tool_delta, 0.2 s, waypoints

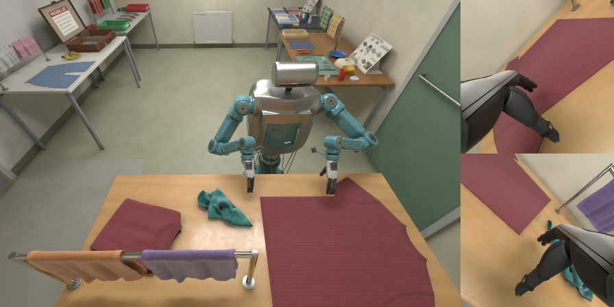R 100 937 689, 0 100 0, 3 0 -100, 96, tips 15 -12 123, 21 106 124, 4 106 125. L 494 904 655, 0 100 0, -3 0 100, 96, tips 15 12 123, 21 -106 124, 4 -106 125. Base. Camera 1793, 0 72 70, 100 1 0

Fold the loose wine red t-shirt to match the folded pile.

R500500500 L500500500 B517538496
